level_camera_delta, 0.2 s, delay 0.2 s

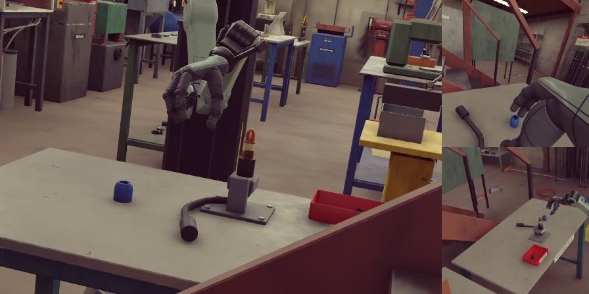R -17 279 1530, 6 87 -49, -87 -20 -46, 56, tips 20 18 149, 30 93 150, 8 92 150, -13 48 79. Camera 458, 3 21 98, 99 -13 0

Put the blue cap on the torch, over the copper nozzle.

R443524470520478513497t500502500i500499499m500500500r500500501
